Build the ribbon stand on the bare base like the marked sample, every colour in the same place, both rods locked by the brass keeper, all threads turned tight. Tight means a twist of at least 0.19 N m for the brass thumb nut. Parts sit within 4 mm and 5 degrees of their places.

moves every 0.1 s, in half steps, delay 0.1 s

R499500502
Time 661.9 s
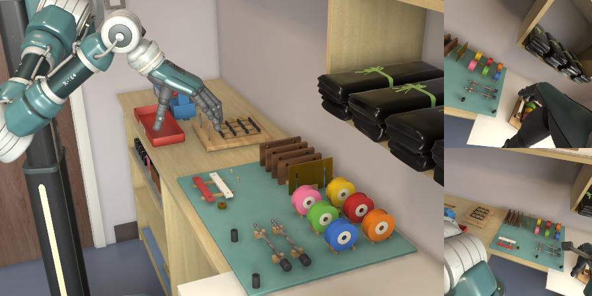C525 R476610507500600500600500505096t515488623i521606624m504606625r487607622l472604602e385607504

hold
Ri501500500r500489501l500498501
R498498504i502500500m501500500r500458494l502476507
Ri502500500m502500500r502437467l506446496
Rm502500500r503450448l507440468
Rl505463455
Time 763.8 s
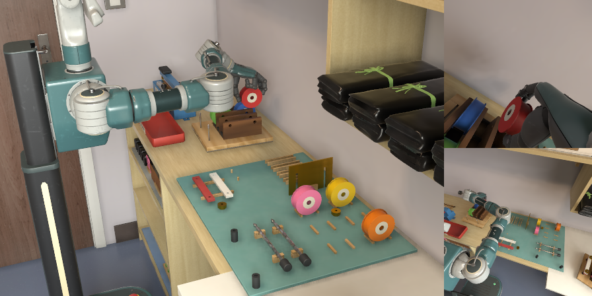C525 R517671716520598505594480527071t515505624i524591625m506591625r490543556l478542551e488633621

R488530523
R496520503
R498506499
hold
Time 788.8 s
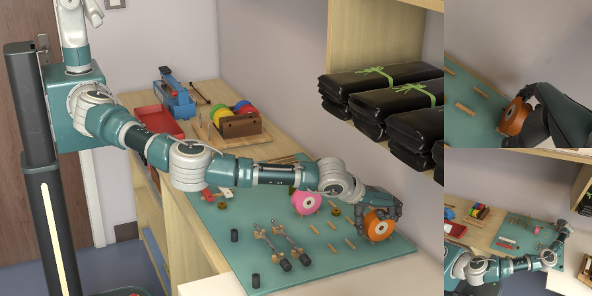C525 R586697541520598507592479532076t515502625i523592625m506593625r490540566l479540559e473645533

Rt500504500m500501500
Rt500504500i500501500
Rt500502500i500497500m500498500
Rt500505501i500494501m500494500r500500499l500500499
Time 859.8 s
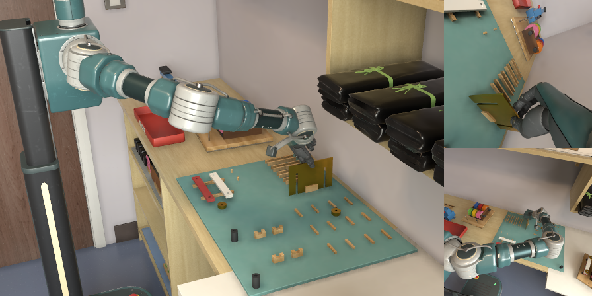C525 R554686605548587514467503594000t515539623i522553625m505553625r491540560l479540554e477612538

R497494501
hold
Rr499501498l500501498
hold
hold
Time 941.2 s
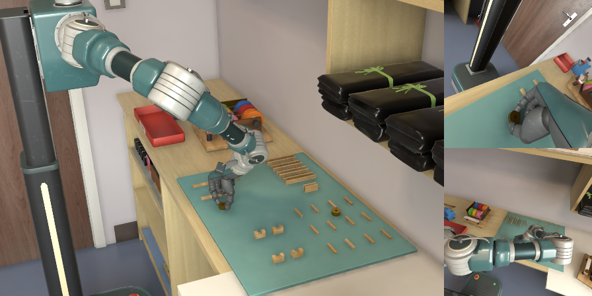C525 R491704585500600499429501571010t515528624i515562625m506543571r490540562l479539557e469600529

Rm500500497r500500497l500500498
R498488504m500500497r500501497l500500498
R495470509
R493464532m500500497r500501497l500501498e507480504
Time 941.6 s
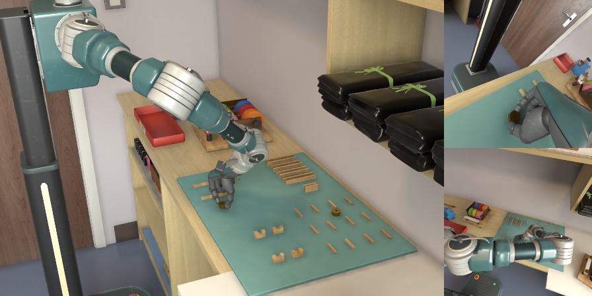C525 R491703585500600499429501571010t515528624i515562625m506544567r490541559l479540554e469599529

R488470568498498499500e524492523
R485478596498496499500e536498539
R483484604500496500500m500501498r500501499l500501499e544502551
R485484605500496500500
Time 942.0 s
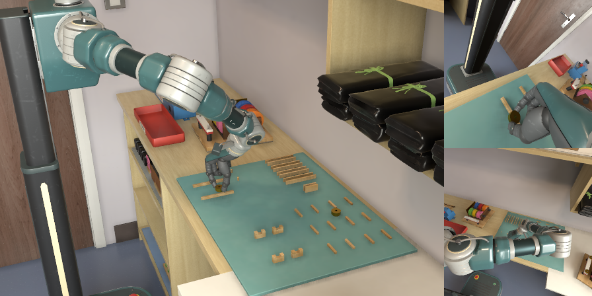C525 R488696601501600498428502569010t515528624i515562625m507544564r490542557l478541552e473597533

R483484604500496500500
R482486605500496500500
R482486605e542500575
R484486606501496498500
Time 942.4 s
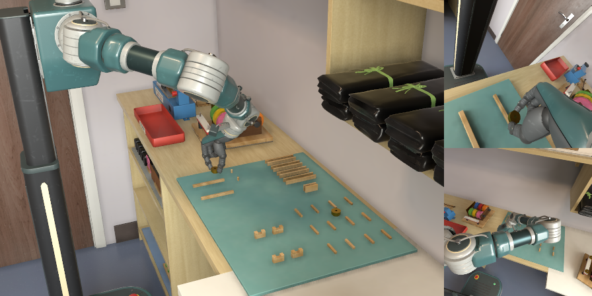C525 R485694624500600498426501567010t515528624i515562625m507545563r490542556l478541551e483598547

R485484605
R483484604500496500500
R483484604e525504589
R484484606500496500500e521500596
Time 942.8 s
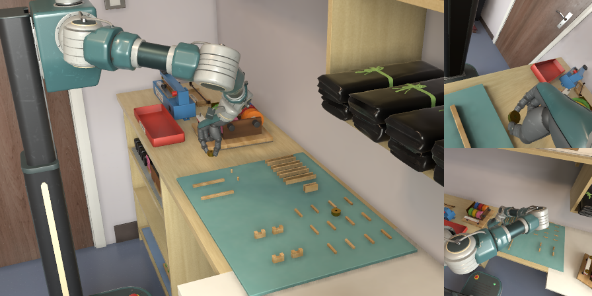C525 R482690647501600498424502565010t515528624i515562625m507545563r490542556l478541551e490599565

R484486606e514502592
R482486605501496498500e508508591
R483486604501496498500e501510590
R485484605e496510592
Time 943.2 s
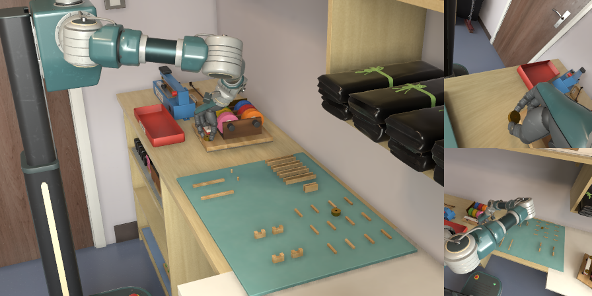C525 R479687671501600498422502563010t515528624i515562625m507545563r490542556l478541551e494599586

R485484605500496500500e490508596
R484486606e482512596
R484486606501496498500e476512600
R482484605501496498500e469510601
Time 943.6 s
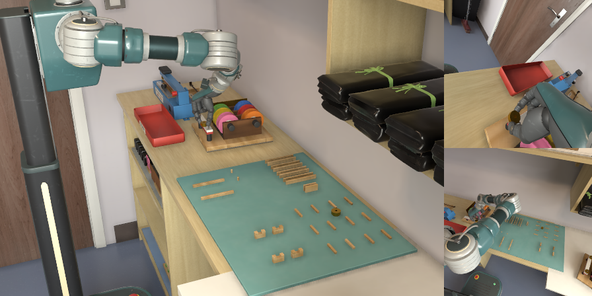C525 R476684694501600498421502561010t515528624i515562625m507545563r490542556l478541551e491601607

R484484606501496498500e458522595
R485486605e448540593
R486488598501498498500e439546590
R488496577501496498500e438542578
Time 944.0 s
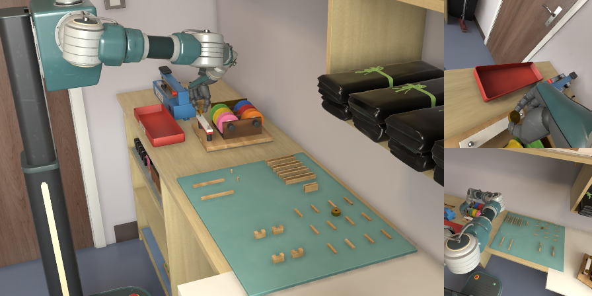C525 R473681717501600498419502559010t515528624i515562625m507545563r490542556l478541551e483606628

R493514544e449538552
R498520517e469526527
hold
hold
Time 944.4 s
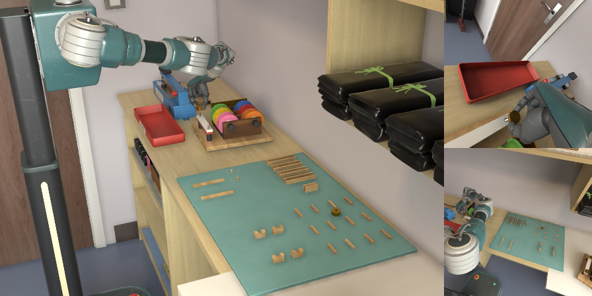C525 R472684725501600498418502558010t515528624i515562625m507545563r490542556l478541551e472613640

hold
hold
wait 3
R497500496
R498502495
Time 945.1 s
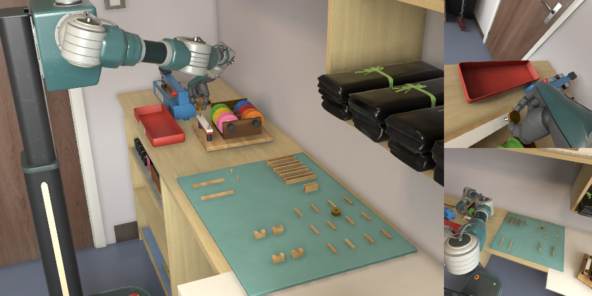C525 R472684725501600498418502558010t515528624i515562625m507545563r490542556l478541551e472613640

R498506495
R498506495
R498506495
R497506496
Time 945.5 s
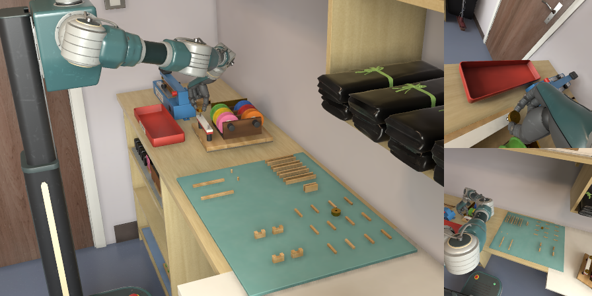C525 R472685724502600498418502558010t515528624i515562625m507545563r490542556l478541551e472614639

R496506498
R496504498
R498504499
R498508499
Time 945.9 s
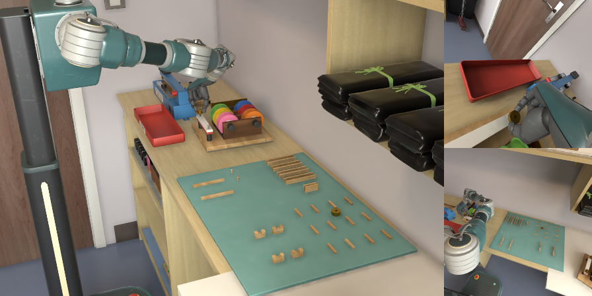C525 R472686724502600498418502558010t515528624i515562625m507545563r490542556l478541551e472615639

R496508498
R496508498
R498506499
R498502499
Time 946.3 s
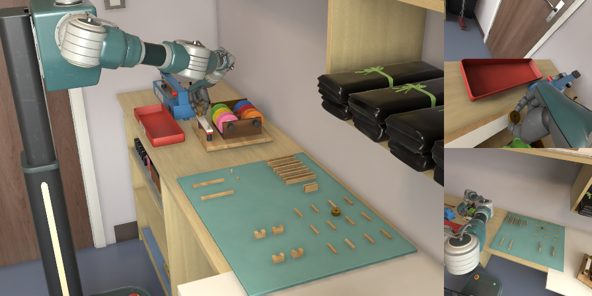C525 R472689724502600498418502558010t515528624i515563625m507545563r490542556l478541551e471616640

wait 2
Rt500505499i500496499
Rt500499500i500499500
Ri500501500
Rt500498500i500502500
Rt500498500i500502500
Rt500497500i500503500
Ri500505500m500500503r500500503l500500502
Rm500500506r500499504l500499503
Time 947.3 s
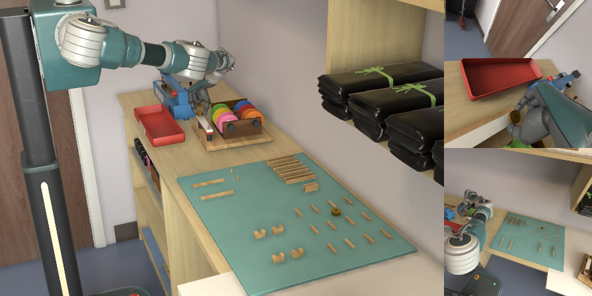C525 R472689724502600498418503558015t515525624i515566625m507545563r490542556l478541551e471616640

Rm500500506r500497504l501498506
Rm500500506r500499505
R496498500m500500502r500499504l500500503
R493500501504500502500m500500502r500501503l500500502
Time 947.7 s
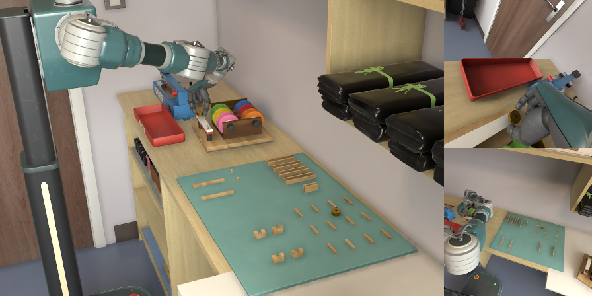C525 R472689724502600498418502558018t515523624i515570626m507544570r490540561l479539557e471616640

R487500500m500500502r500500502l500500502
R480500495r500500502
R474498494m500500502
R473498495
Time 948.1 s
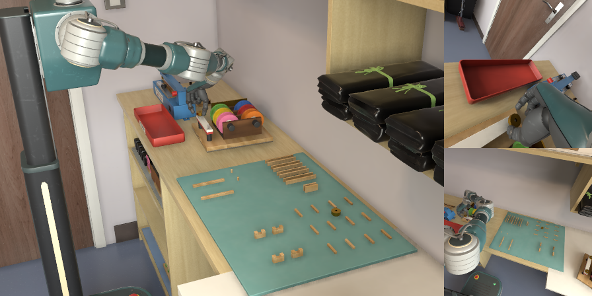C525 R470689724501600499418501558022t514520625i515570626m507544572r490540565l478540559e472617638

R474498503t502505500
R478500509t502507499m499500501e488512505
R480500517t500509499
R485500521t499510499
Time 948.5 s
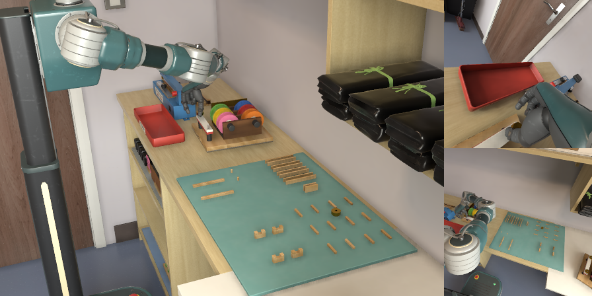C525 R466689724501600499418501558024t517517625i515570626m506544573r490540566l478540559e472618637

R492498525502500501500t496510499
R503498524t494507499
R512500520t493503499
R519500512t494499499
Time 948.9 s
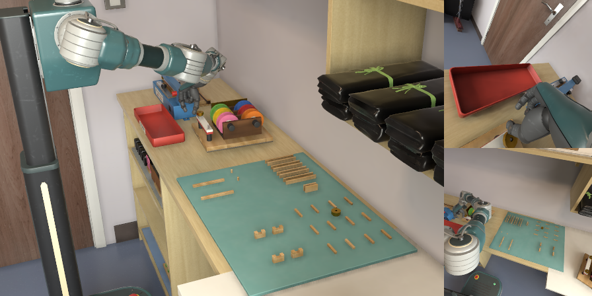C525 R464689729500600500419500558012t518529624i515570626m506544574r490540566l478540559e468618642

R521500504t496497500
R521500495t498494501
R515498488t500493501
R514498480t501492501
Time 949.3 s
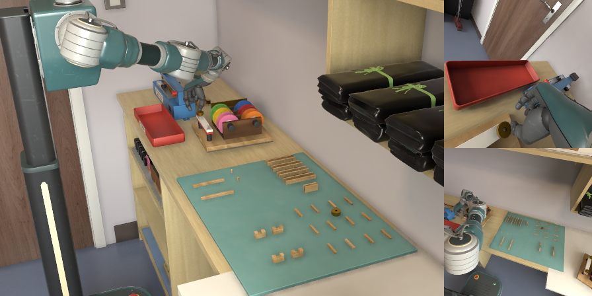C525 R468689731500600500418500558011t512531623i515570626m506544574r490540566l478540559e464617647

R512500477t502491502
R504500475t504491502
R495500475t507492502
R488500476
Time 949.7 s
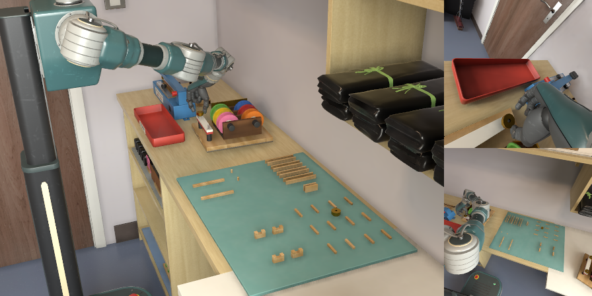C525 R471689728500600500418500558019t509523624i515570626m506544574r490540566l478540559e468618642

R482500482t507500500
R479498489t504502500
R477498497t503503500
R478500504t499504500
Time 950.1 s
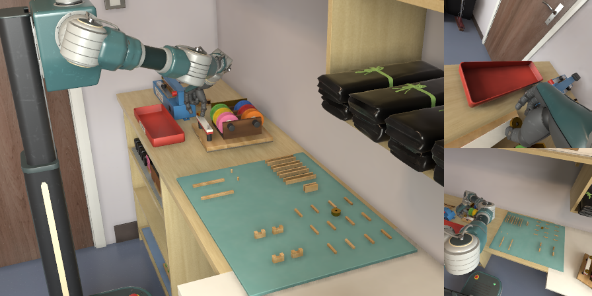C525 R468689724500600500418500558023t517519625i515570626m506544574r490540566l478540559e472619637

R481500511t498505499
R483500516t497506499
R490498520t496506499
R497498523t495505499
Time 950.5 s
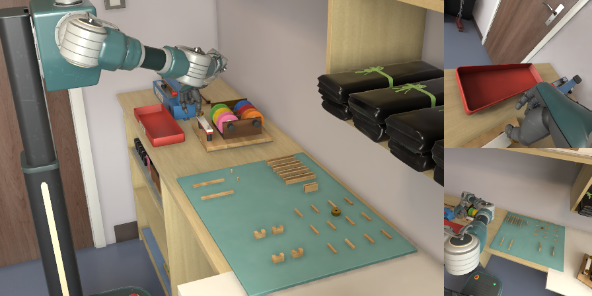C525 R465689725500600500419500558021t519521625i515570626m506544574r490540566l478540559e470620638

R508498524t492505499
R517498520t490502499
R521500511t491498500
R522500500t494495500
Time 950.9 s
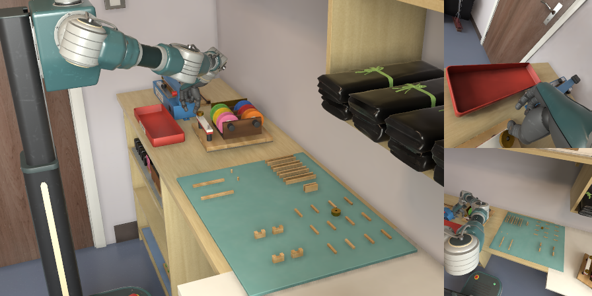C525 R465689730500600500419500558012t516529623i515570626m506544574r490540566l478540559e465619644

R521500490t497494501
R516498486t500494501
R514498480t502492502
R509498478t503492502
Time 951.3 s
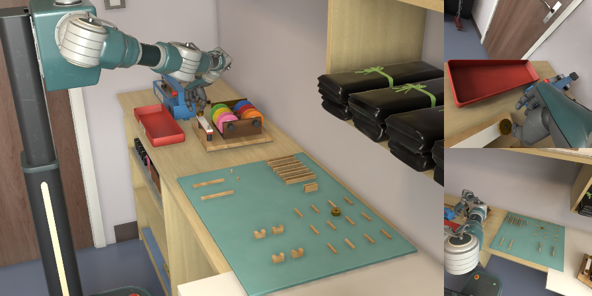C525 R469689730500600500418500558014t509528623i515570626m506544574r490540566l478540559e464618646

R502500474t505493501e526502475
R493500474t507495501e527502473
R486498479t507499500e522502475
R480498486t505501500
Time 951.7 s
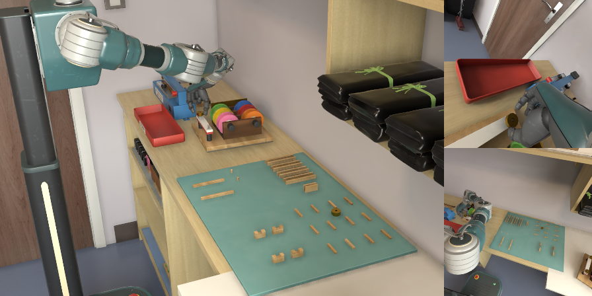C525 R471689726500600500418500558023t512519625i515570626m506544574r490540566l478540559e470618640

R479500494t503503500
R478500500t501504500
R478500507t500505500
R481500511t499505499
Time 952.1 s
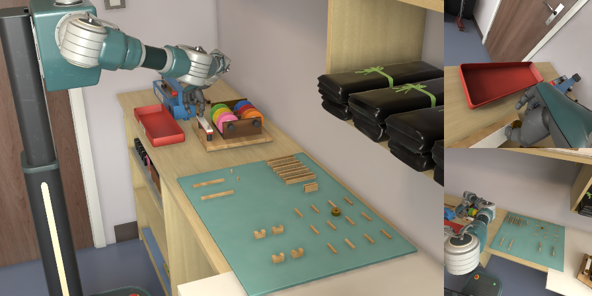C525 R467689724500600500418500558023t518519625i515570626m506544574r490540566l478540559e472619637

R485498517t498506499
R490498524t497507499
R498498526t495507499
R508500524t491506499
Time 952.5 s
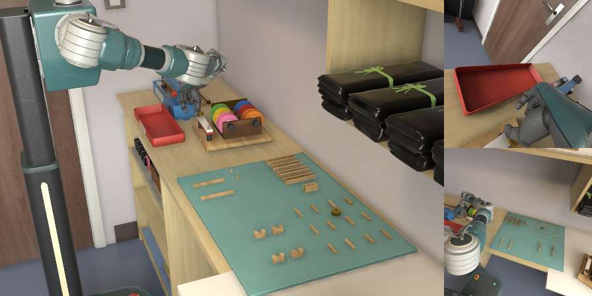C525 R464689727500600499419500558020t522521625i515570626m506544574r490540566l478540559e469619640

R519500516t490502499
R523500507t492498500
R524500497t494495501
R519500489t498494501
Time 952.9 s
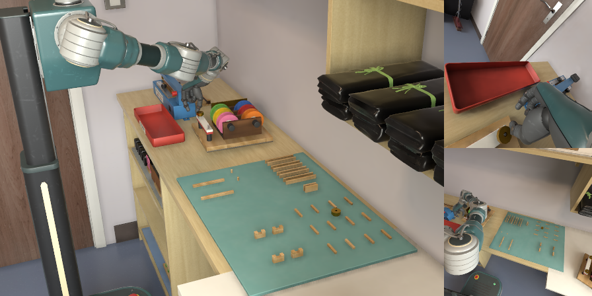C525 R467689731500600500418500558012t513530623i515570626m506544574r490540566l478540559e464618646

R515498483t500493501
R510498480t502494501
R505498478t504495501
R497500476t505495501
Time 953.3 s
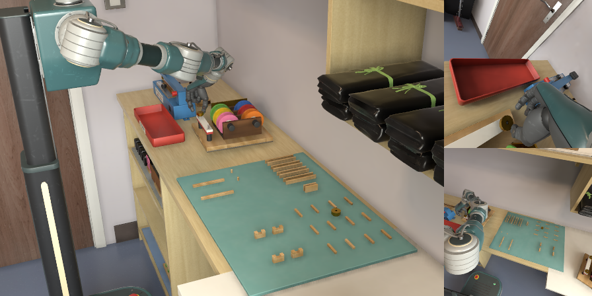C525 R470689729500600500418500558017t509525624i515570626m506544574r490540566l478540559e466618645

R493500478t507497501
hold
Rt506502500
R496498500t502503500
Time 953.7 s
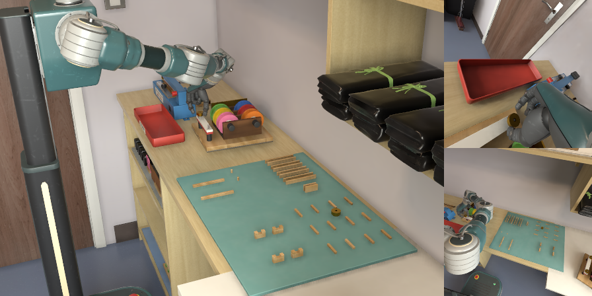C525 R471689725500600500418500558022t515519625i515570626m506544574r490540566l478540559e470619639

hold
R493498496t500504499
R486498493t500505499
R479498494t501506499
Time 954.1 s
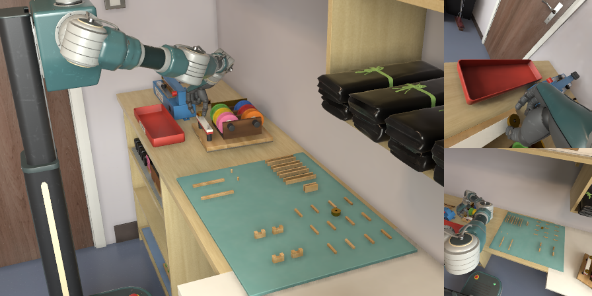C525 R470689725500600500418500558022t515519625i515570626m506544574r490540566l478540559e470619639

R478498495t501507499e507496495
R475498501t502509499
R476498508
R479498514t500510499
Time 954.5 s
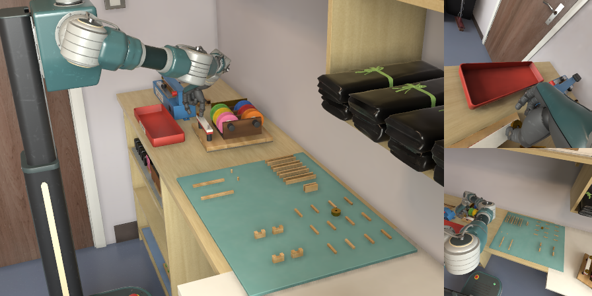C525 R467689724500600500419500558023t516519625i515570626m506544574r490540566l478540559e472619637

R484500519t498509499
R491500522t496507499
R500500522t495504499
R506500519t496500499
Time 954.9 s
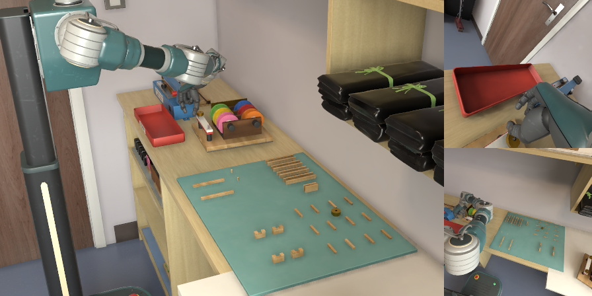C525 R463689727500600500418500558013t517529624i515570626m506544574r490540566l478540559e469619640

R511498514t499496500
R514498507t500494501
R518498500t501495501
R519500494t501494501
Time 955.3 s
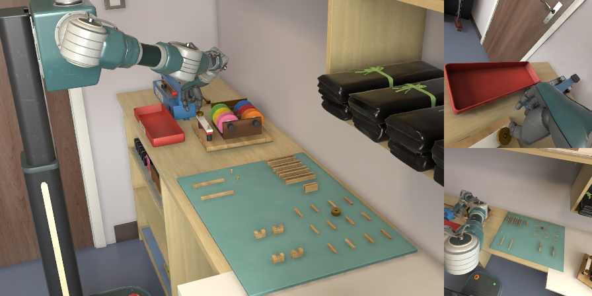C525 R466689731500600500418500558013t515528623i515570626m506544574r490540566l478540559e464618646

R520500488t500492502
R518500482t500491502
R514500476t501489502
R507502472t503489502
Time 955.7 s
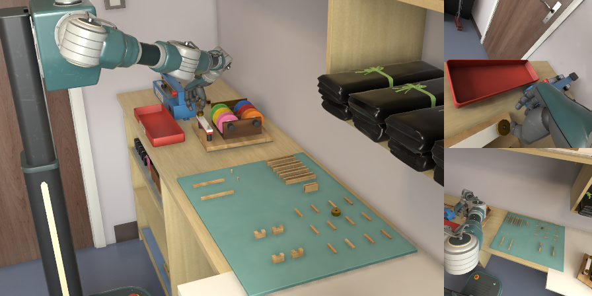C525 R469689731500600500418500558013t513529624i515570626m506544574r490540566l478540559e464617646

R498502472t506490501
R490500475t508495501
R483498480t507499500
R481498488t503502500
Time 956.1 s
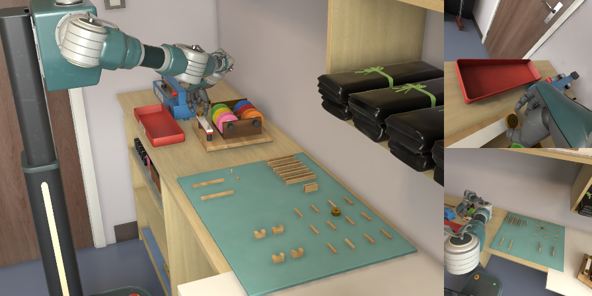C525 R470689726500600500418500558025t515517625i515570626m506544574r490540566l478540559e469619640

R480500495t500505499
R479500501t498506499
R479500505t497506499
R481498511t497507499
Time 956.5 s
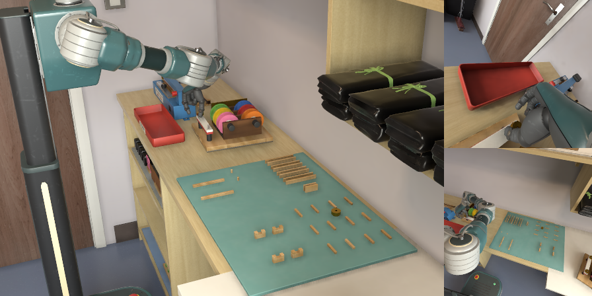C525 R466689724500600500419500558025t518517625i515570626m506544574r490540566l478540559e471620637

R482498518500498500500t496509499
R488498523
R498498526t494509499
R508500524t492505499
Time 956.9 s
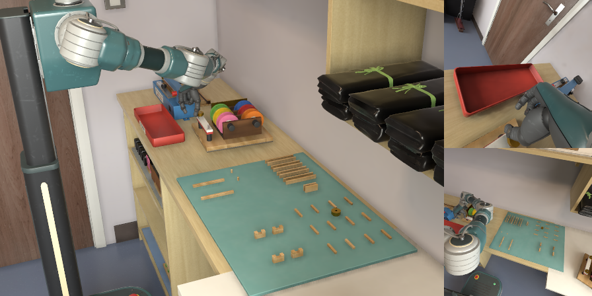C525 R463689727500600499418500558018t520523624i515570626m506544574r490540566l478540559e469620640

R516500517t493501500
R517498506t498497500
R516498499t502495501
R517498493t503495501
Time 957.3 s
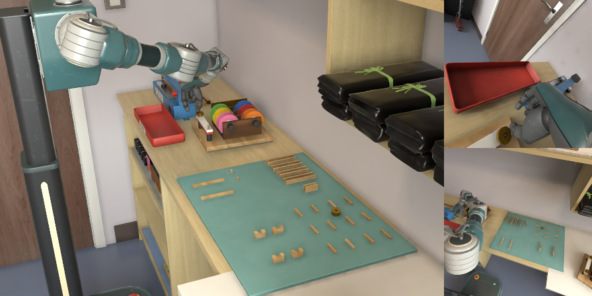C525 R466690731500600499418500557014t512528624i515570626m506544574r490540566l478540559e463618646

R517498488t503495501
R515500483t503493501
R512500477t504491501
R506500474t505491501e527500473
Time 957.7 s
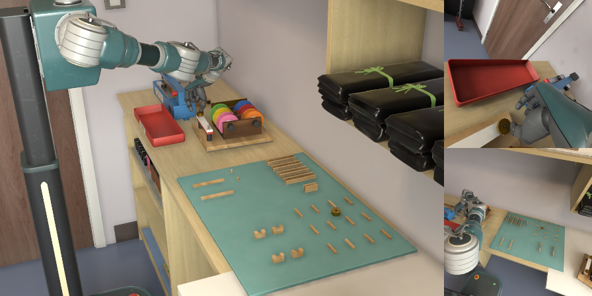C525 R469689730500600500418500557014t512528624i515570626m506544574r490540566l478540559e463618647

R498500472t508491501
R490500475
R482500482t507500501
R480500487
